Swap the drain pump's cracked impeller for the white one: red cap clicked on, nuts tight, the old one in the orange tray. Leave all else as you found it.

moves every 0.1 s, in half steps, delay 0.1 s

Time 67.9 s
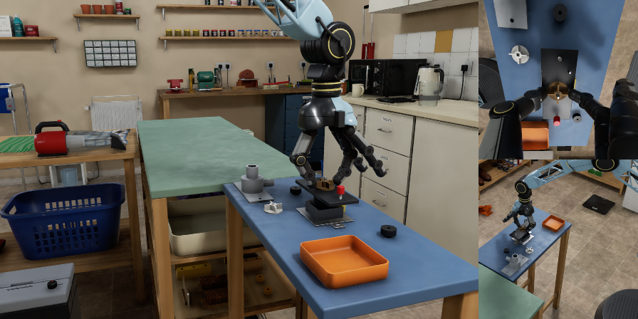C515 R542569450503600501596497527038t500468676i530609669m500529678r470616664e456433407

Rt500507498m500490497r500492505
R500500500500502500500t500512497m500483495r500492505
R500498500t500514496m500480494r500492505
R500488500i500500499r500492505
R499476498i500499500m500480494r500492504
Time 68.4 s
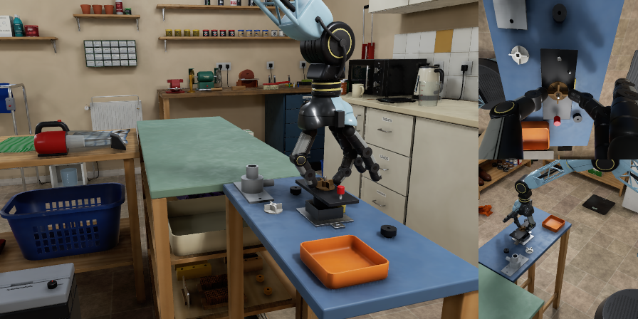C515 R542568450503600501596497526036t500469676i530609670m500529677r470603673e456433407

R499468498r500495502
R500468497r500496501
R500470490498504501500r500496501
R499472476498510501500
R497482445500520500500
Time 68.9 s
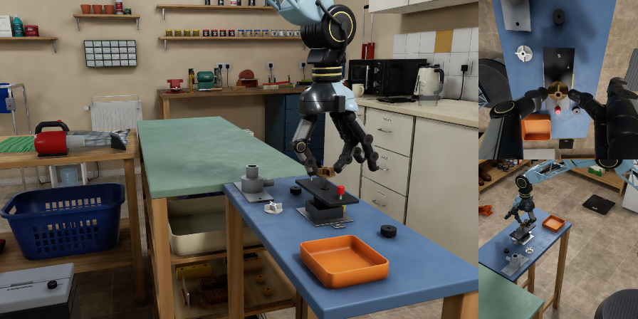C515 R542561448503600501597497524036t500469675i530602674m500529677r470595675e454429405

R496494414500532500500
R495506392500542500500e489470478
R494514385500546500500e493474480
R493524383498546501500e500480480
R493526383498546501500e507486480
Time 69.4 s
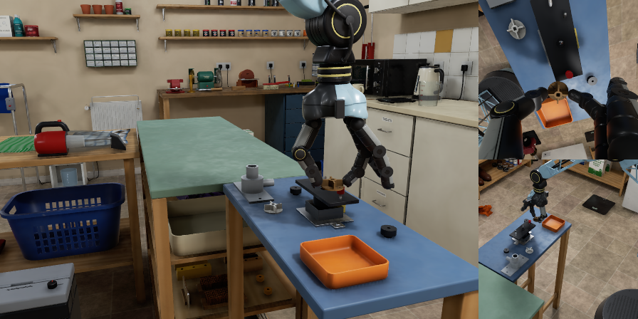C515 R540561423503600500599497490036t500469675i530602674m500529677r470594676e451421399

R492532389498544501500e511492482
R493534403500540500500e515498487
R496536421500532500500
R497534442498522501500
R498528467498512501500
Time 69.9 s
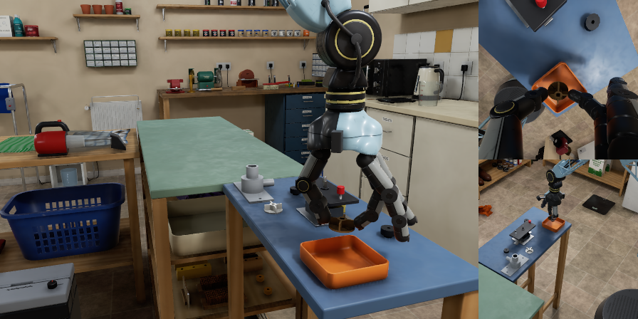C515 R539570398502600499590498456036t500469675i530602674m500529677r470594676e455419394

R498520484500506500500
R500510493
R500502497499500498500
hold
R500500503
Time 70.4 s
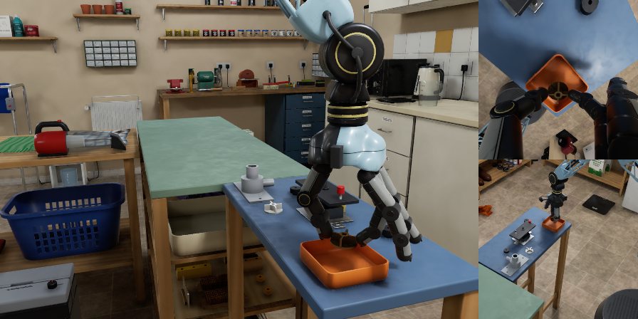C515 R538574394503600499588497452036t500469675i530602674m500529677r470594676e457421394

hold
hold
R497518500
R496538501
R496546501
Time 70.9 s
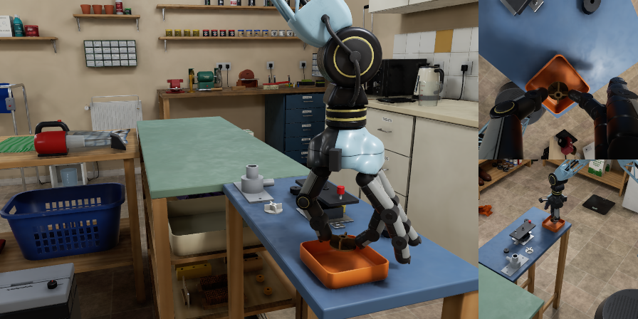C515 R538577394502600499588497452036t500469675i530602674m500529677r470594676e458422394

R497538500
R497526500
R499518498
R500510500
hold
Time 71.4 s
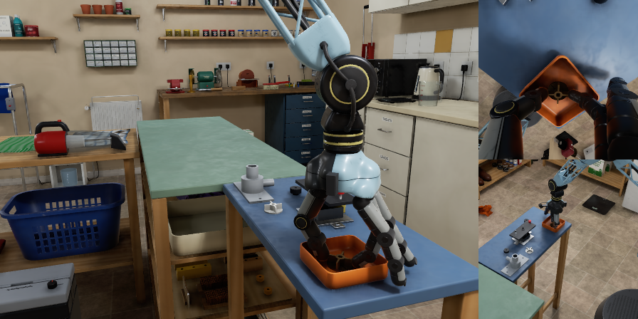C515 R538584394502600499588497452036t500469675i530602674m500529677r470594676e462426396

hold
Rt500507498i500503498m500490497
Rt500499500i500501500m500499500
Rm500501500
R500502500500500500500t500499500i500501499
Rt500499500
Rt500498500m500500499r500502499
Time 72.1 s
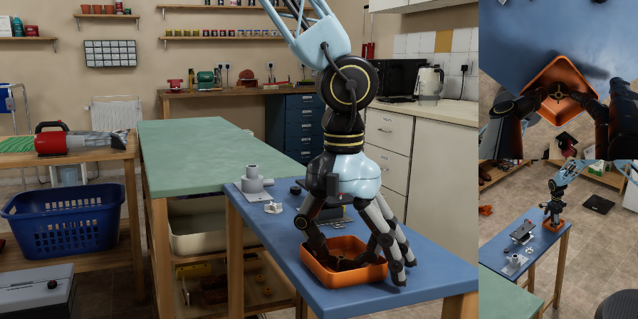C515 R538584394502600499588497452040t500468675i530602674m500531678r470594676e462427395

Rt500494501i500503498m500504500r500507497
R498498501t500488501i500514491m500509500r500515492
R498486501t500483500i500515490m500513500r500521488
R500472500t500484500i500516488m500510500r500519488
R498462501500502500500t500493500i500511491r500515489
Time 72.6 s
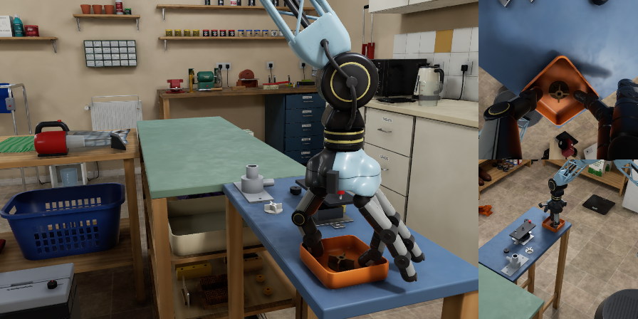C515 R538583395502600499588497452061t500457676i530615665m500541678r470612667e462426395

R498462507500506500500t500499500i500505496r500509493
R489470533500522500500t500502500i500505496
R478480561500542500500i500503497r500503498e450510550
R468488588498558501500i500503497r500501499e437526569
R462496603498564501500i500503497e431534576
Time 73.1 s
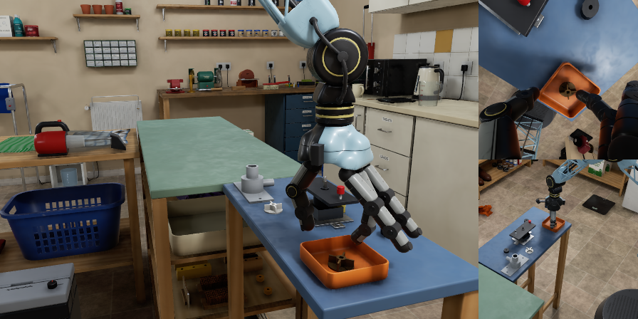C515 R534575403502600499575498434068t500453676i530622660m500544678r470625657e453423399

R461502609500564500500i500505496e430540574
R460504614500560500500r500502498
R458508615500550500500i500503497r500503497
R458510615500540500500
R460512607502526499500
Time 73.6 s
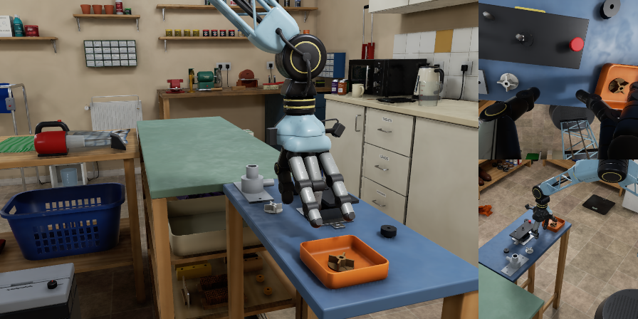C515 R524576433500600497530497405068t500453676i530625657m500544678r470620661e436434418

R462512600502512499500r500503497e460536537
R469512585e470532530
R476512568r500503497e481526521
R485510544r500503497e490516513
R491506524r500506494e496510508
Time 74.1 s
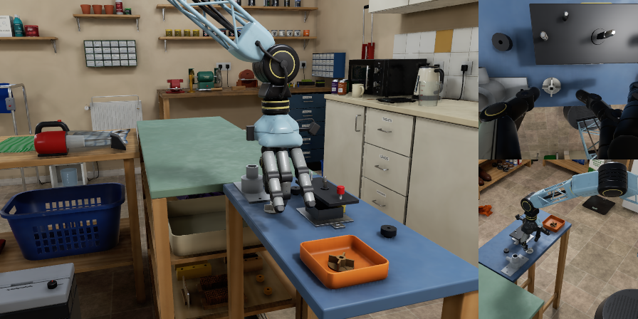C515 R516579456501600497521497402068t500453676i530625657m500544678r470618663e426443428

R496504511
hold
hold
hold
R502512499t500501500m500499500
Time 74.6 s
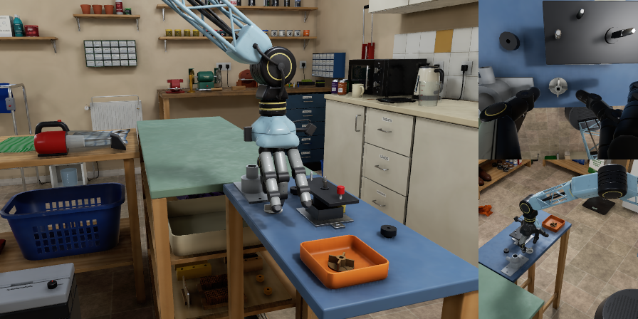C515 R515579459501600497522497402068t500453676i530625657m500544678r470619662e425444429

R500524497501498502500t500505500m500495500
R500526497t500508500m500492500
R502520499t500511500m500489500
R500514500t500512500m500489500
R500510500t500512500m500489500
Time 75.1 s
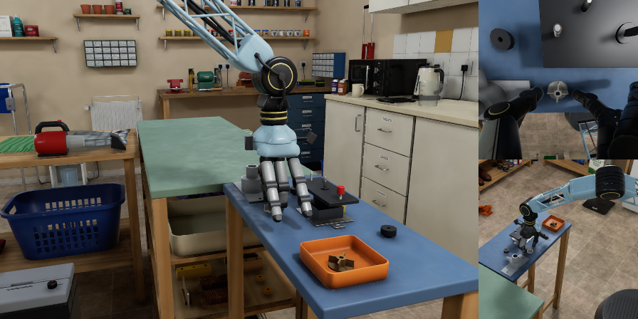C515 R515585458500600498523498403051t500461676i530625657m500536678r470619662e427447429

Rt500502500i500499501m500497500r500505495
Rt500505499i500493506m500492499r500502498
Rt500505499m500492498r500497502
Rt500507499i500493506m500491498r500495504
Ri500492506r500495504
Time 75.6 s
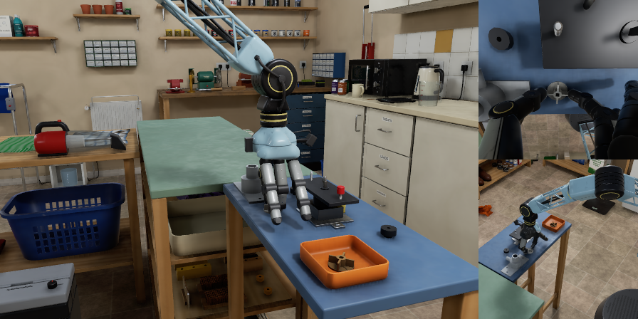C515 R515585459500600498523498403038t500467676i530619661m500528678r470614666e428447429

Ri500492506r500497502
Rt500508498i500492506m500490497
R500502500497502500500t500510497i500492505m500486496
R500498500i500492505r500497502
R500482500t500510497i500493504r500496503
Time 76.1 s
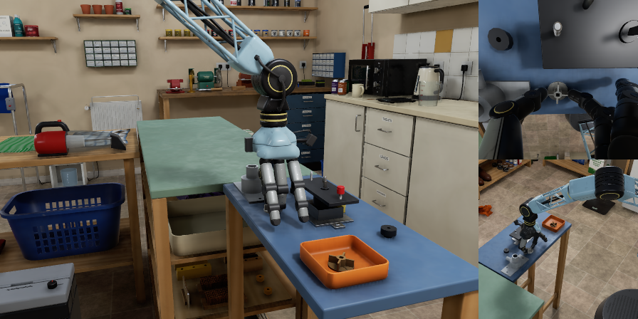C515 R515585459500600498522498402037t500468676i530608670m500528678r470609669e428447430

R502460499500496500500i500493504m500485496
R508428497500488500500i500494503r500499501
R514404495500476500500i500495502r500501499e491448472
R526400491500456500500
R536412488500438500500i500496501
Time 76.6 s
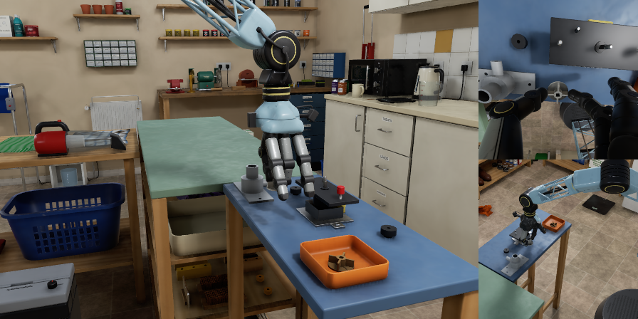C515 R517569458501600498535498406037t500468675i530598675m500528678r470605672e426439426

R545436487500428500500
R547458486498424501500
R545476484498422501500
R546486486500424500500e547488470
R545498484500424500500e548494474
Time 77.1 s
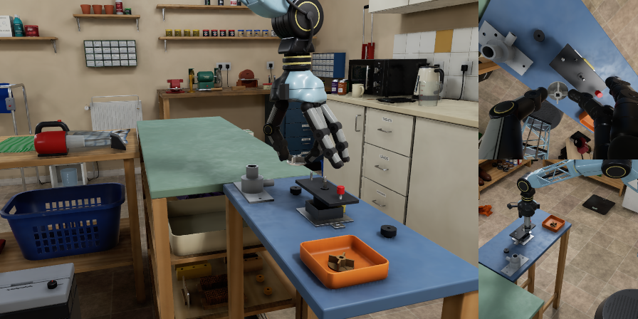C515 R530555454502600499590497456037t500468675i530595676m500528678r470603674e438428413

R544504485500424500500e551498472
R542510486500430500500e550500473
R538512487503436500500e547504476
R530514490503448500500e539504481
R523516491500462500500e530506487
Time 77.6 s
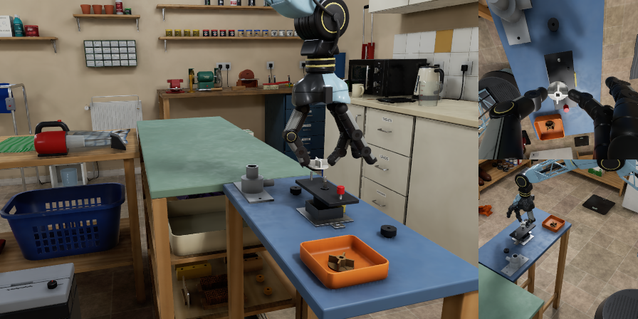C515 R540558450502600501599498517037t500468675i530595676m500528678r470603674e450429407

R514516495500478500500
R506516498502490499500
hold
hold
R500498500500500500500
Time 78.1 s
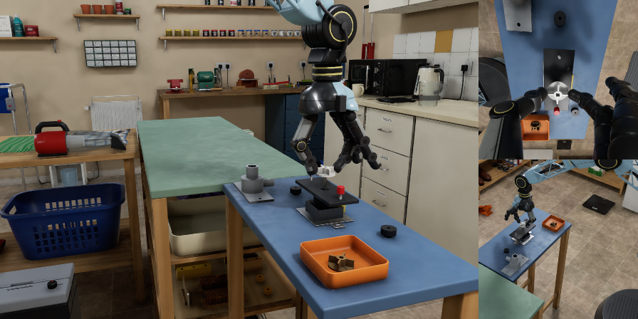C515 R542561450502600501596497527037t500468675i530595676m500528678r470603674e453430406

R500500500
hold
R500504500500498500500
R500506500500496500500
R502510499
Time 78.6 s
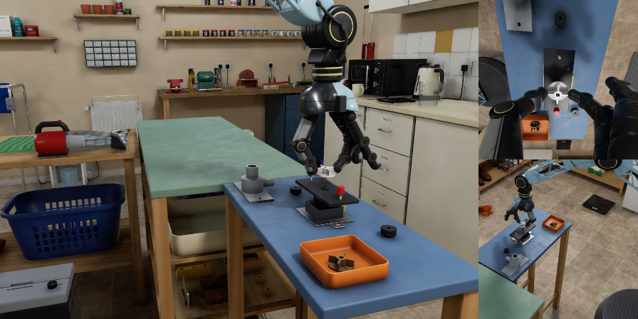C515 R542562450502600501596498528037t500468675i530595676m500528678r470603674e453430406

R500510500
R500510500
R500510500
R499510498
R499510498
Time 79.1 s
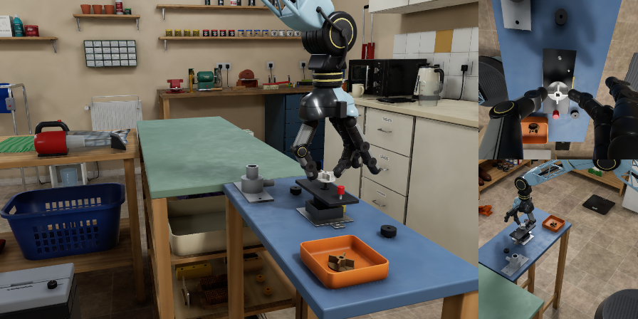C515 R543565450502600501596498529037t500468675i530595676m500528678r470603674e455432407

R500508500
R500508500
hold
hold
hold
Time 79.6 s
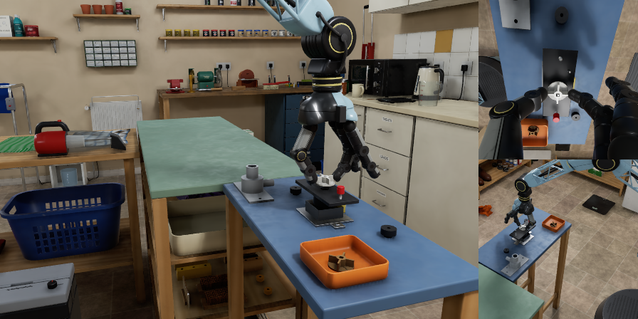C515 R542566450502600501596498529037t500468675i530595676m500528678r470603674e455432407

R502504499
R502508499
R500510500
R500510500
R500510500
R502508499
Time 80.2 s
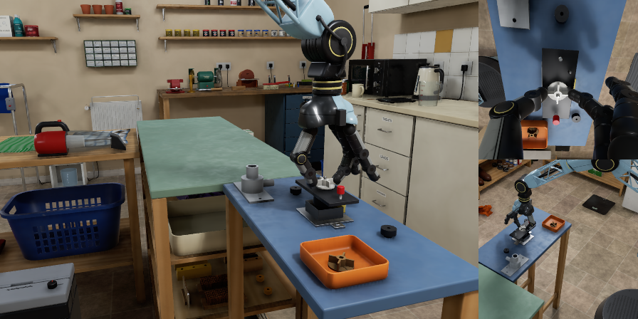C515 R542568450502600501596498529037t500468675i530595676m500528678r470603674e456433407

R499504498
R499504498
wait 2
Rt500505499m500492498r500503498
Rt500501500m500499500r500501500
Rt500499500m500501500
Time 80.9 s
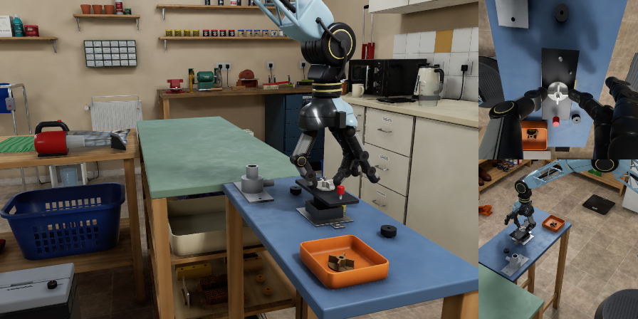C515 R542569450502600501596497529038t500468675i530595676m500529678r470602674e456434407

hold
R500502500t500499500m500501500
Rt500498500i500502499m500501500
Rt500494500i500505498m500506500r500503498
R500496500t500493500i500515492m500506500r500512492
R500484500t500496500i500517491m500504500r500513491
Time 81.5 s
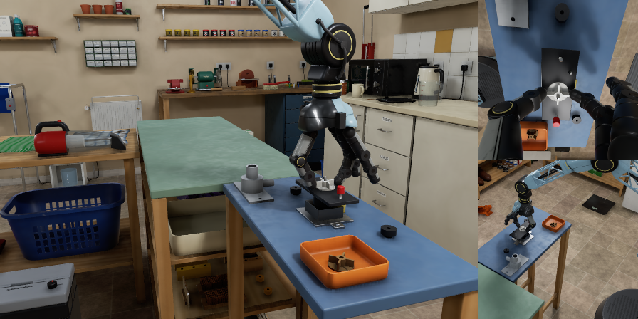C515 R542569450502600501596498529043t500465675i530597675m500532678r470603673e456434408

R500470497502502499500i500516490r500512491
R503468488506514498500i500514490r500509493
R505474476513528498500i500512491r500509492
R508480464520546497500
R510482453528560497500i500504496r500503497
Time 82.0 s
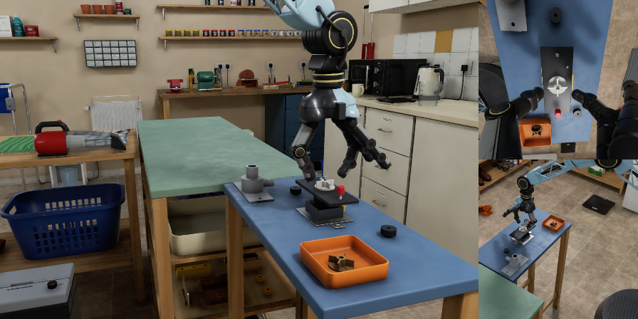C515 R543564447504600506598495519051t500461675i530620661m500536678r470621660e454428404

R510486450531564495500i500501499r500503497e494450452
R510490453529562496500i500501499r500503497
R507494460525552497500i500504496
R506498468519540496500r500503497
R505502476512528496500i500503497r500503497
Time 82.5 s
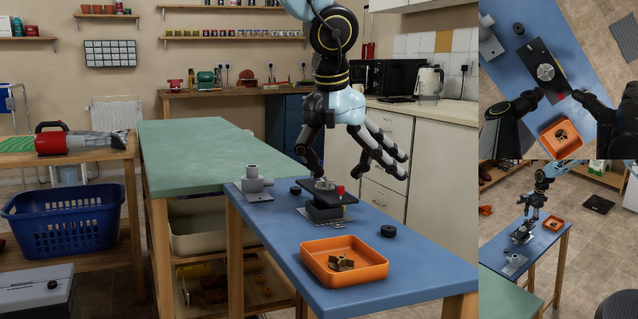C515 R546560435518595526592494460051t500461675i530623659m500536678r470618663e454415390

R502504489509516498500i500504496r500503497
R501504494504508499500i500504496r500503497
Rr500504496
hold
Rr500506495
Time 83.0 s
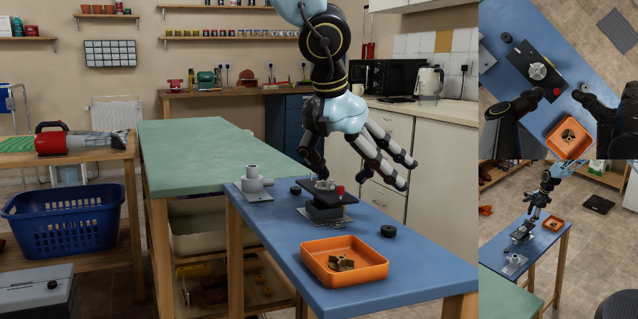C515 R547561433522593529586495450051t500461675i530622659m500536678r470615665e455414387

R500502500t500501500i500503498m500498500r500509492
R500508503t500504500m500495500
R498514504500498500500
R498516501t500504500m500495500
R500514500t500504500m500495500
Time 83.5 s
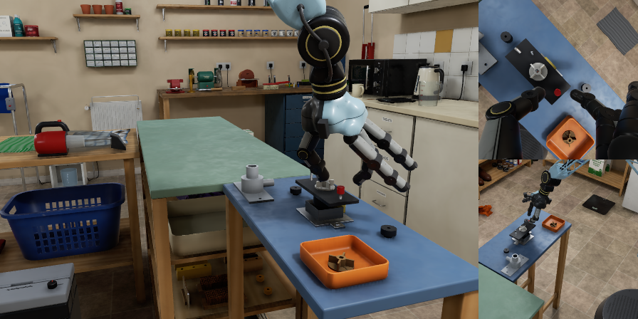C515 R546562433522593529587495450045t500464675i530624657m500532678r470619662e455415388

R500512500t500504500m500495500
R500512500t500504500m500495500
R500510500t500504500m500495500
R500506500t500504500m500495500
R500506500t500504500m500495500
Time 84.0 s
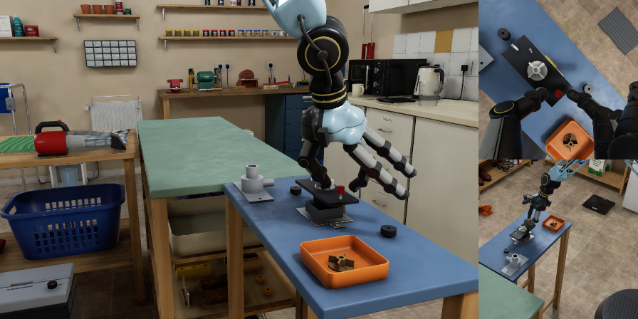C515 R546566433522593529587495450033t500469675i530625657m500525678r470619662e457416388

Rt500504500m500495500
R500504500t500504500m500495500
Rt500504500m500495500
Rt500504500m500495500
Rt500504501m500495500
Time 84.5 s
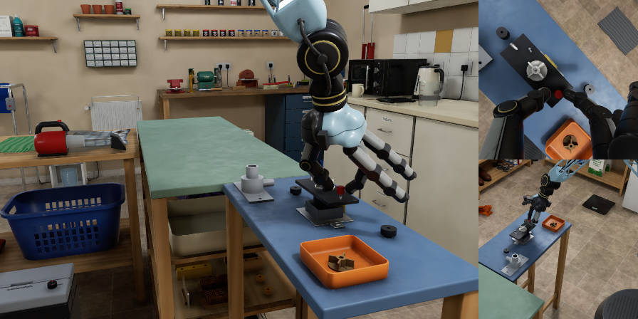C515 R546567434522593529587495451021t500474675i530625657m500518678r470619662e458417388

Rt500504501m500499500
Rt500504500m500500499
Rt500505500
Rt500506500
hold
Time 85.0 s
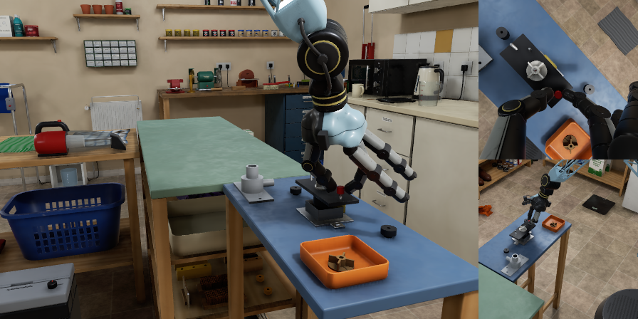C515 R546567434522593529587495451013t500481676i530625657m500517678r470619662e458417388

Rt500502499m500496499
Rt500512494i500495504m500478491r500503498
R499500498500502500500t500522488i500493506m500462480r500499501
Rt500528484i500493506m500457473r500495504
Rt500527486i500492506r500491507
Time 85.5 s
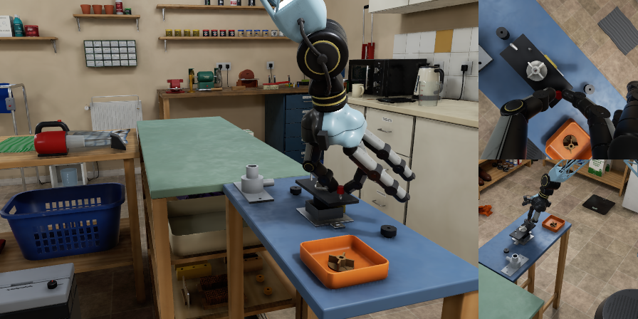C515 R546567433522593529587495450008t500484675i530621660m500516677r470621661e458417388

R499494498i500492506m500457473r500491506
R499488498i500492506r500493505
R499484498i500492505r500493504
R500484500i500492505r500492505
R498482507i500492505
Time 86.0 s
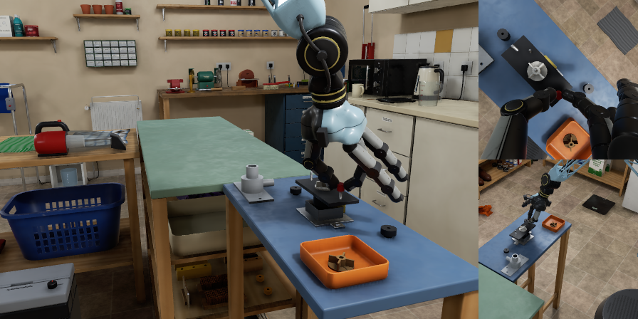C515 R546565433522593529586495450007t500485674i530610669m500516677r470609669e457416388

R495478516i500492505r500494503
R487478537499498498500
R481484559496498495500
R479492565496500495500m500456473r500496502
R481500559496500495500e462516546
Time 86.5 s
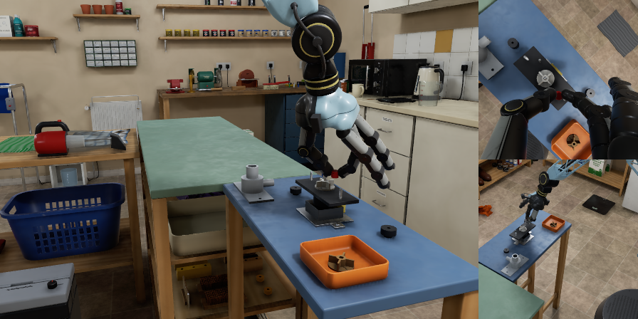C515 R543560443524593528587493451007t500485674i530599675m500515677r470600674e449416394

R491506534i500499500r500496502e477516532
R495510516
R498510504
Ri500498501r500498500
hold
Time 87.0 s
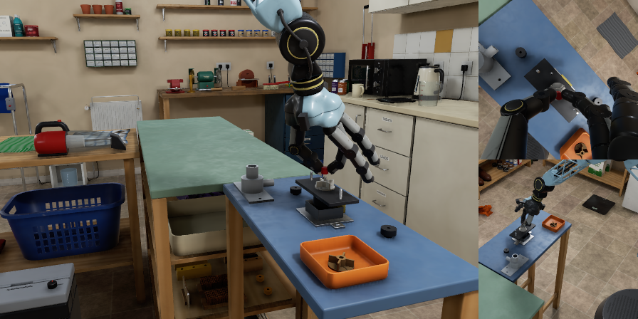C515 R541562449525593527586491451007t500485674i530598675m500515677r470596676e446418399

hold
R502500499
hold
hold
R502500499
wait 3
R500502500
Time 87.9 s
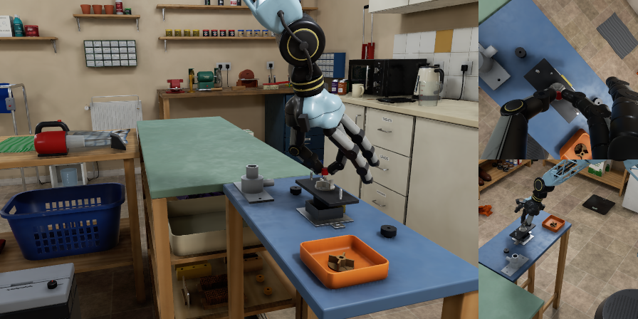C515 R542562449525593527587491451007t500485674i530596676m500515677r470594676e447418399

R502506499
R502508499
R500508500
R500508500
R500508500
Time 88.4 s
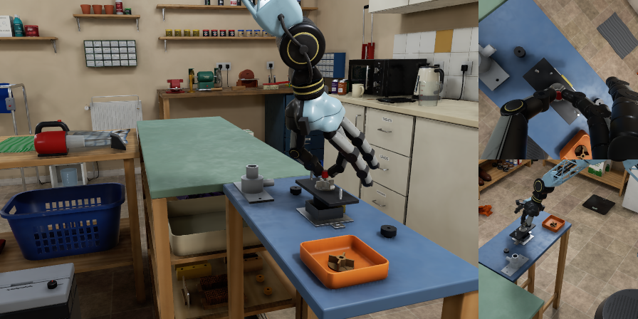C515 R542564449525593527587491451007t500485674i530596676m500515677r470594676e447419399

hold
hold
hold
hold
hold
hold
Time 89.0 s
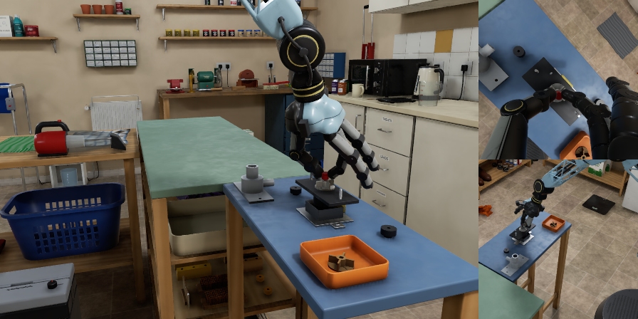C515 R542565449525593527587491451007t500485674i530596676m500515677r470594676e448420399

R497500500
hold
hold
R500504500
R499510498
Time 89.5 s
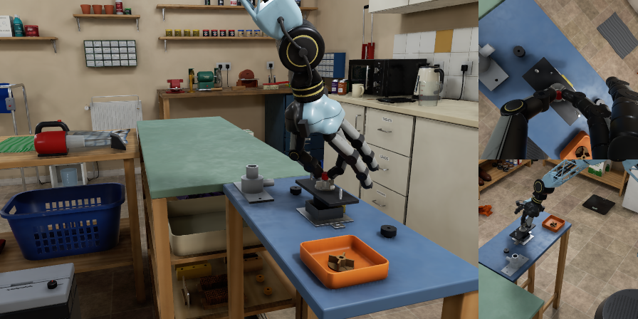C515 R542565449525593527586491451007t500485674i530596676m500515677r470594676e448420399

R499512498
R499512498
R499516498
R499520498t500525488i500499500m500456472
hold
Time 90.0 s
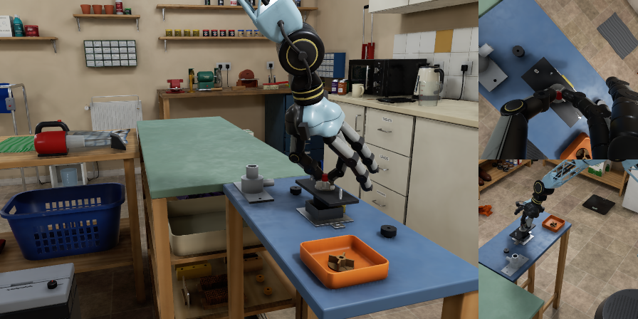C515 R542566450526593527586491451007t500485674i530596676m500516677r470594676e449420399

Rt500526486i500499500m500457474
hold
hold
R498510497
R498504497
R498498497
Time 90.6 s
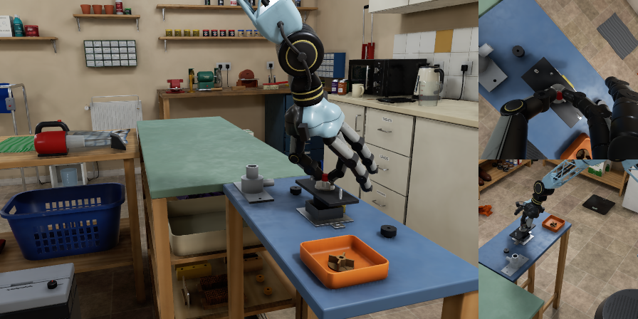C515 R542566450526593527586490451007t500486674i530595676m500516677r470594676e449420399

R498494497
R498494497
hold
hold
R498496497500502500500t500514494m500476489
Rt500501500m500499500
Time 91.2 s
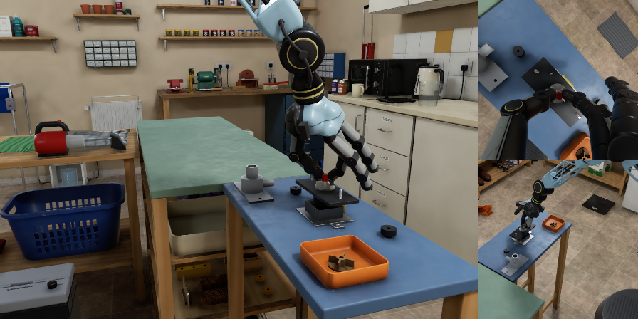C515 R542566450525593527586491451007t500485674i530595676m500516677r470594676e449420399

Rt500499500m500501500
R499496498
Rt500499499m500499499
Rt500499499i500502499m500500499r500502499
Rt500495500i500504498m500503499r500504498
R500496500t500489500i500515492m500508499r500516491
